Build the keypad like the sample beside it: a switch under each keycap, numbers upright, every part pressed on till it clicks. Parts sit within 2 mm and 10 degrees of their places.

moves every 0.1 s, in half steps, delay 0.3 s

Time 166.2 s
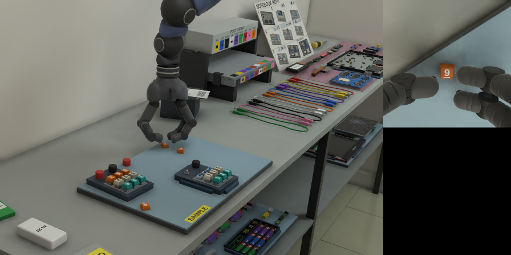C522 R491655608504599490592500539017t500479659i515519660m485519660e571510661

R500512496
R499514494e494530505
R502510496e497536508
R502504498e499530508
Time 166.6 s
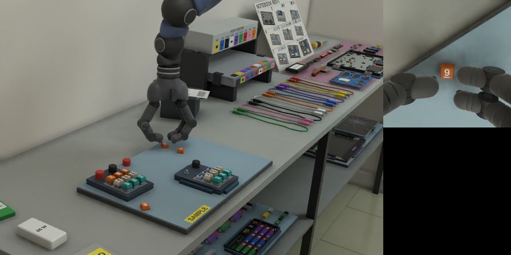C522 R491656608504599490592500539017t500479659i515519660m485519660e571511660

R502502498
hold
hold
Rt500503500i500495500m500496500
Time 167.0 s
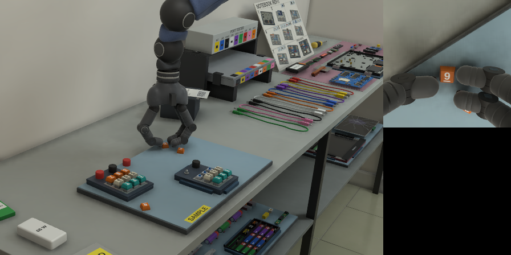C522 R491658608504599490592500539017t500479659i515519660m485519660e571515662

Rt500504500m500495500
Rt500504500i500495500
Rt500504500i500495500m500495500
Rt500504500i500495500m500495500
Rt500499499i500499499m500495500
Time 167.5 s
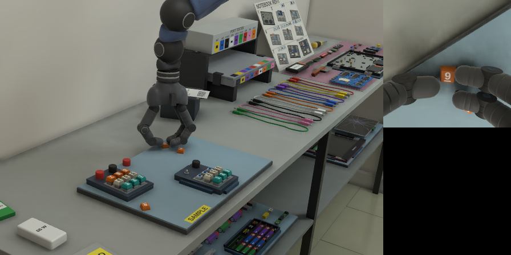C522 R491658608504599490592500539010t500482659i515515660m485515660e571515662

Rm500495500
Rt500502498i500497498m500500499
Rt500505498i500496499m500500499
Ri500495498
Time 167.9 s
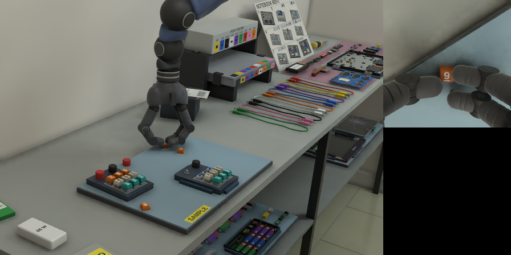C522 R491658608504599490592500539006t500483659i515514661m485510660e571515662

R502492498m500499499
R504462496500498500500
R507434489500496500500
R521440470500488500500
